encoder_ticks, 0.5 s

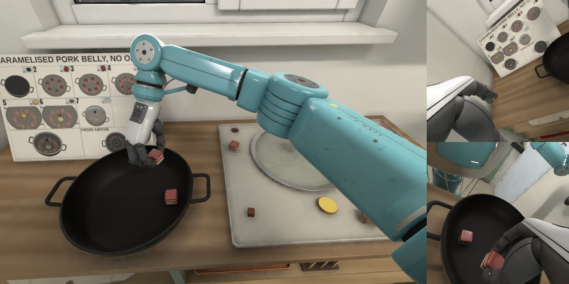R joints 103 12 -76 59 109 -95 -78, 578 -51 100, 7 -11 -99, -60 79 -13, 24, tips 15 27 124, 21 65 126, 4 66 125. L joints 83 70 -12 134 90 -115 51, 410 331 264, 0 1 -100, -100 0 0, 96, tips 15 12 123, 21 -106 124, 4 -106 125. Torso joints 149. Base. Head -26 42. Camera 218 -36 436, 67 -32 -66, -43 -90 0
3223,2188,1189,2714,3289,966,1161,24,15,27,124,21,65,126,4,66,125,2988,2845,1910,3572,3067,735,2626,96,15,12,123,21,-106,124,4,-106,125,149,0,0,2048,1757,2521

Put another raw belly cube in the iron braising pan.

3218,2173,1187,2692,3279,975,1151,9,16,40,121,20,56,123,4,62,124,2987,2846,1911,3572,3067,736,2626,96,15,12,123,21,-106,124,4,-106,125,149,0,0,2048,1759,2521
